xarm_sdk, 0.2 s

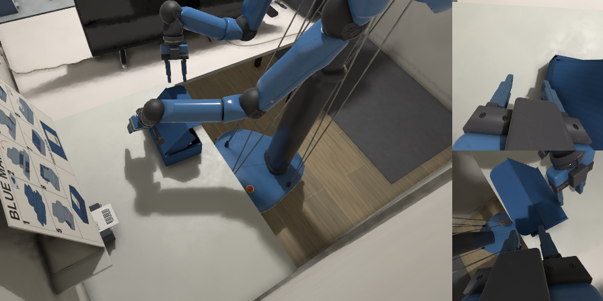R 454 -42 1015, 1 51 -86, 100 -7 -3, 44. L 617 59 879, 30 -39 -87, -94 -30 -18, 60. Base. Camera 554 779 1877, -21 -48 -85, -97 22 11
right.set_servo_cartesian([453.8, -41.7, 1015.4, -177.9, -30.6, 84.8])
right.set_gripper_position(402)
left.set_servo_cartesian([616.7, 59.4, 878.8, -168.1, -26.8, -77.6])
left.set_gripper_position(540)
base.move(0.0, 0.0, 0.0)

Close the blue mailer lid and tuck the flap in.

right.set_servo_cartesian([451.2, -16.7, 1016.2, -186.8, -18.5, 93.1])
right.set_gripper_position(429)
left.set_servo_cartesian([616.5, 59.4, 878.5, -168.1, -26.8, -77.7])
left.set_gripper_position(543)
base.move(-0.1, 0.0, 0.0)
